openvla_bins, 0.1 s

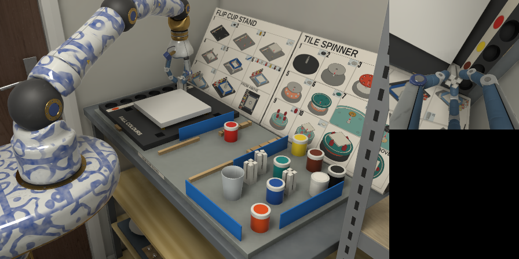R -48 -182 1450, 2 86 50, -56 -41 72, 22, tips 0 -18 145, 17 10 146, -17 10 146. Base. Camera 644, -3 -87 -49

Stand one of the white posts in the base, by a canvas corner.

128 130 128 128 128 128 13 128 128 128 128 128 128 128 128 128 128 128 128
